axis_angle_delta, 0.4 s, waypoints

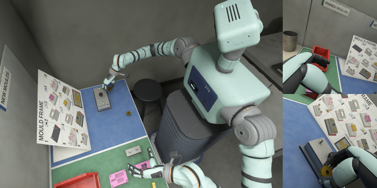R 462 -335 882, 0 -1 -100, 96 27 0, 22, tips 12 21 105, 20 54 106, 5 56 105. L 439 164 1029, 21 -87 -44, -94 -30 15, 81, tips 13 10 103, 18 -89 104, 3 -89 105. Base. Camera 512 307 1682, -23 -54 -81, -94 34 4

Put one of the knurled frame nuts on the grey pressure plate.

right position: 5.9 7.0 1.4; rotation: 0.02 0.00 1.00 27.5; gripper: 0.7; thumb: 0.1 1.1 -0.2; index: -0.1 -0.7 -0.2; middle: 0.0 -0.2 -0.1
left position: 0.0 0.1 0.0; rotation: -0.61 -0.71 -0.36 0.1
base: 0.0 0.0 0.0
